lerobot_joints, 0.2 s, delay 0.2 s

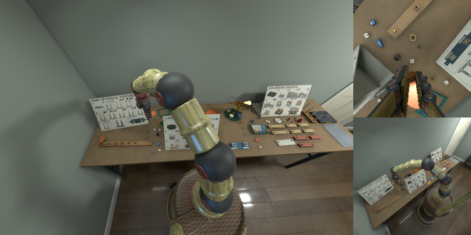R joints -15 20 27 78 -1 55 -103, 647 164 233, 0 -1 -100, 88 48 -1, 11. Torso joints 273. Base. Camera 49 166 937, 57 -23 -79, -36 -93 0
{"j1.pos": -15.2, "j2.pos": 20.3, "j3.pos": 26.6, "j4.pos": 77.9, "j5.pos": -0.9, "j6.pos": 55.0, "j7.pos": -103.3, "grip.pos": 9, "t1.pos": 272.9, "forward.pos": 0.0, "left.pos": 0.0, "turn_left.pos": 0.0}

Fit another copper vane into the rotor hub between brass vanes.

{"j1.pos": -4.3, "j2.pos": 18.1, "j3.pos": 27.3, "j4.pos": 80.3, "j5.pos": -1.4, "j6.pos": 54.3, "j7.pos": -98.3, "grip.pos": 6, "t1.pos": 272.9, "forward.pos": 0.0, "left.pos": 0.0, "turn_left.pos": 0.0}
